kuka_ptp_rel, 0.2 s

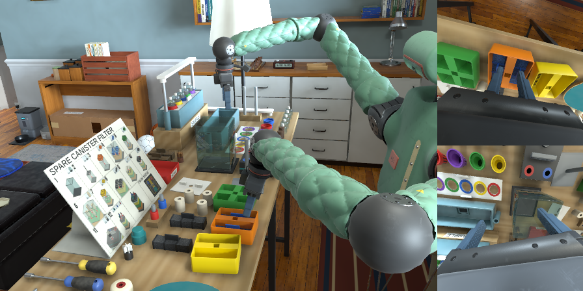R joints -16 121 26 111 -61 85 -149, 640 -476 247, 0 0 -100, 0 100 0, 110. L joints 110 42 -101 127 -91 76 -114, 632 70 90, 24 -9 -97, 34 94 0, 31. Torso joints 594. Base. Camera 755 1066 717, -4 -92 -39, -100 7 -5

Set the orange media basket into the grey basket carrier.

L: PTP_REL {A1 -0.65, A2 -0.22, A3 -1.04, A4 0.17, A5 -1.36, A6 -0.90, A7 0.55}
